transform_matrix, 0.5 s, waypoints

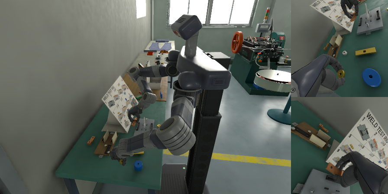R 359 -66 102, -3 -9 -100, 95 -32 0, 17, tips 15 29 124, 24 61 126, 6 61 125, -10 43 56, -22 42 51. L 408 254 64, 0 0 -100, -57 82 0, 20, tips 14 -29 124, 24 -64 125, 7 -64 125, -10 -44 55, -22 -42 51. Base. Camera 257 881 805, 2 -88 -47, -100 -1 -2
right matrix: 0.324 0.946 -0.028 0.359 0.942 -0.325 -0.085 -0.066 -0.090 0.002 -0.996 0.102; gripper: 0.017; thumb: 0.015 0.029 0.124; index: 0.024 0.061 0.126; middle: 0.006 0.061 0.125; ring: -0.010 0.043 0.056; little: -0.022 0.042 0.051
left matrix: -0.824 -0.567 -0.002 0.408 -0.567 0.824 0.000 0.254 0.002 0.001 -1.000 0.064; gripper: 0.020; thumb: 0.014 -0.029 0.124; index: 0.024 -0.064 0.125; middle: 0.007 -0.064 0.125; ring: -0.010 -0.044 0.055; little: -0.022 -0.042 0.051
base: 0.000 0.000 0.000

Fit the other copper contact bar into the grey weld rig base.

right matrix: 0.142 0.990 -0.015 0.304 0.987 -0.143 -0.080 -0.046 -0.082 -0.004 -0.997 0.074; gripper: 0.003; thumb: 0.017 0.051 0.117; index: 0.022 0.049 0.122; middle: 0.006 0.052 0.121; ring: -0.011 0.043 0.056
left matrix: -0.818 -0.575 -0.006 0.408 -0.575 0.818 0.000 0.253 0.005 0.003 -1.000 0.064; gripper: 0.006; thumb: 0.017 -0.049 0.117; index: 0.022 -0.053 0.122; middle: 0.006 -0.056 0.122; little: -0.021 -0.040 0.052
base: 0.000 0.000 0.001
